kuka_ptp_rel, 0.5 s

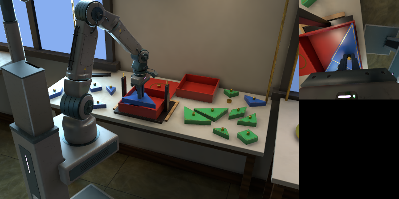R joints -14 15 -20 127 8 39 -111, 440 -24 117, 0 0 -100, -98 -17 0, 13. Torso joints 419. Base. Camera -656 -989 939, 67 55 -50, 64 -77 0

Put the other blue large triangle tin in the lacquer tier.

PTP_REL {A1 1.28, A2 4.08, A3 1.62, A4 1.80, A5 2.12, A6 -5.74, A7 -1.61}
GRIP(0.0)
